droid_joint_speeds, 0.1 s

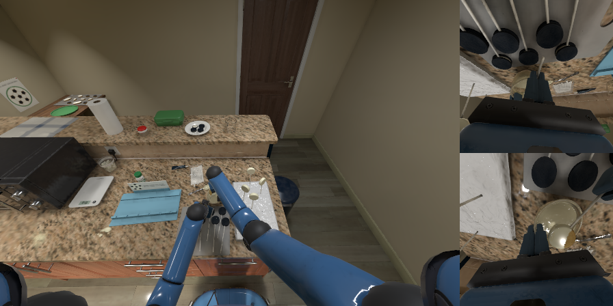R joints -30 35 59 -11 -87 11, 606 39 997, 19 -10 -98, -30 94 -16, 5. L joints -16 -5 107 -6 -71 -4, 513 116 988, 53 -5 -84, 31 94 14, 3. Torso joints 845. Base. Camera 113 -2 1775, 72 -1 -69, -2 -100 0

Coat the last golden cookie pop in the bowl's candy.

[0.00, 0.00, 0.00, 0.00, 0.00, 0.00, 1.00, 0.50, -0.01, -0.07, 1.31, 0.02, 0.24, 0.94, 0.000, 0.000, 0.000, 0.00]
